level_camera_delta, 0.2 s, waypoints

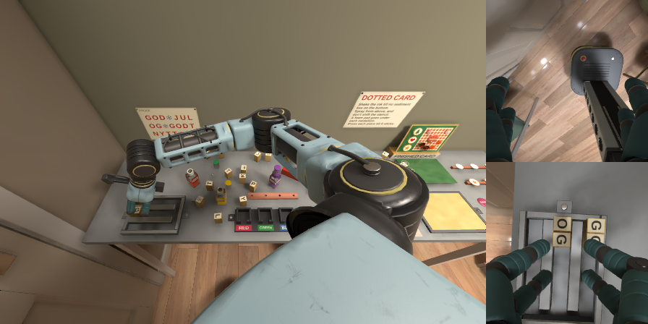R -308 520 271, -39 92 -1, -7 -2 100, 33, tips 19 -25 131, 19 25 131, -19 24 131, -19 -24 131. L -344 299 -101, 0 100 0, 70 0 71, 112, tips 19 66 131, 19 -66 131, -19 -66 131, -19 66 131. Base. Head -46 50. Camera 595, 0 77 64, 100 0 0

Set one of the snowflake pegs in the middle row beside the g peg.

R586499521499533504499t500500500i500500500m500500500r500500500 L501500500500500500500 B500500500
